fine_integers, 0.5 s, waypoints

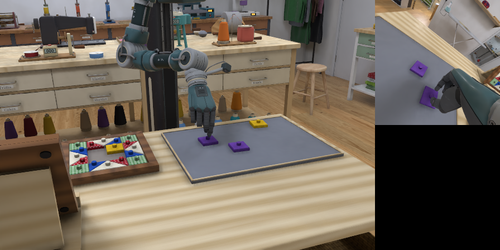R 417 -324 48, 2 1 -100, 79 -61 1, 8, tips 15 30 125, 15 63 125, 7 43 74, -10 40 66, -21 39 59. Base. Camera 1032 -1111 458, -62 70 -36, 76 66 -2
41691,-32400,4794,28187,13784,332,813,1514,3012,12455,1545,6321,12524,654,4330,7395,-952,3990,6561,-2095,3908,5928,0,0,0

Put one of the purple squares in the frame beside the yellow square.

41695,-32342,3309,28188,13784,325,865,1514,2976,12377,1519,6382,12514,642,4356,7368,-964,4075,6524,-2074,3909,5944,-5,8,2
